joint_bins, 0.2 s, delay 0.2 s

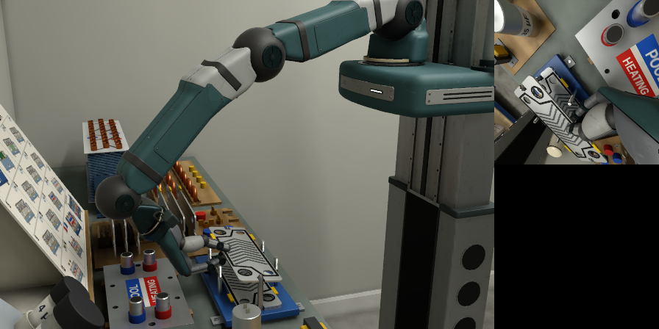R joints -13 96 39 91 4, 467 110 79, -98 -17 -13, 13 -3 -99, 0, tips 15 40 124, 21 54 126, 4 55 125. Torso joints 841. Base. Camera 717 1021 526, -30 -91 -28, -95 31 0

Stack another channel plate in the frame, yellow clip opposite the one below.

129 116 154 96 127 22 128 124 128 128 131 128 128 132 128 128 128 128 128
